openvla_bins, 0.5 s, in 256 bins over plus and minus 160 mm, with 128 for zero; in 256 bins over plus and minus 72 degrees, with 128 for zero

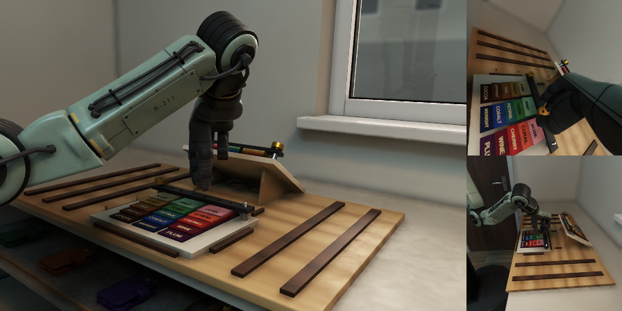R -55 42 703, -3 98 20, -16 -20 97, 17, tips 19 38 148, 31 74 149, 8 75 149, -13 51 68. Camera 277, 3 -98 -20

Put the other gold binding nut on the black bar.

180 132 115 128 119 126 4 128 128 128 128 128 128 128 128 128 128 128 128
